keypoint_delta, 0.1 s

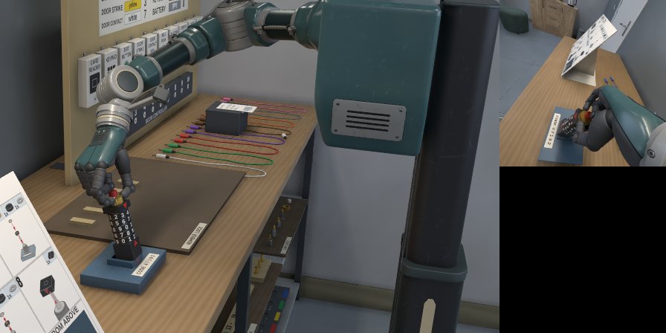R -203 472 1135, 27 95 -16, -43 -3 -90, 12, tips 17 28 106, 18 65 107, 6 45 67, -10 40 63, -21 39 56. Base. Camera 605, 2 32 95, 100 -6 0

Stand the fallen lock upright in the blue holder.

R503507499497500490507501512t502519491i504483491m500499498r500500497l500501498 B500500500
